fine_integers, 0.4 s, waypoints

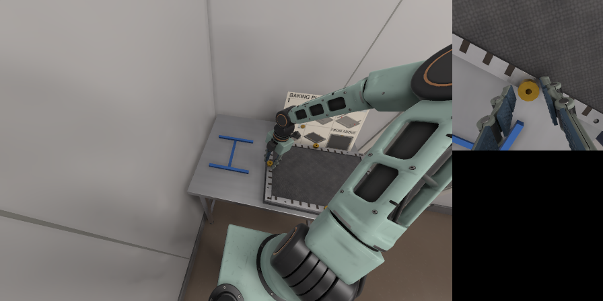R 450 21 87, -1 0 -100, -72 -70 1, 39. Base. Head 12 52. Camera -6 151 715, 60 13 -79, 21 -98 0
44998,2143,8694,28890,-12211,-58,3918,0,0,0,2103,9082

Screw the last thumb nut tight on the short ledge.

44935,2120,8648,28887,-12225,-61,18,8,11,1,2097,9077
